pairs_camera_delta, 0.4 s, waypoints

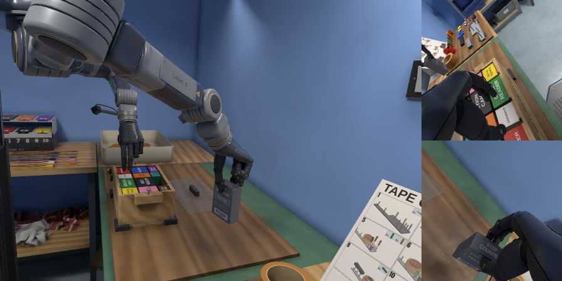R 45 116 724, -7 97 22, 78 -9 62, 25, tips 15 25 124, 24 66 125, 7 65 126, -10 41 58, -21 40 53. L -285 77 947, -7 98 21, -40 -22 89, 49, tips 15 -15 125, 23 -79 126, 6 -78 125, -10 -40 66, -22 -39 60. Base. Camera 462, 8 -97 -22

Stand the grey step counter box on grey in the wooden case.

R: position x=-57 y=-49 z=+47 rotation rx=+0.8 ry=+4.5 rz=+1.6 grip=-15 thumb thumb_x=+1 thumb_y=+12 thumb_z=-3 index index_x=-1 index_y=-5 index_z=-2 middle middle_x=+0 middle_y=-7 middle_z=-2 ring ring_x=-1 ring_y=+1 ring_z=-1 little little_x=+0 little_y=+1 little_z=-1 | L: position x=+0 y=+0 z=+1 grip=-1 thumb thumb_x=+0 thumb_y=-1 thumb_z=+0 index index_x=+0 index_y=+0 index_z=+0 middle middle_x=+0 middle_y=+0 middle_z=+0 ring ring_x=+0 ring_y=+0 ring_z=+0 little little_x=+0 little_y=+0 little_z=+0
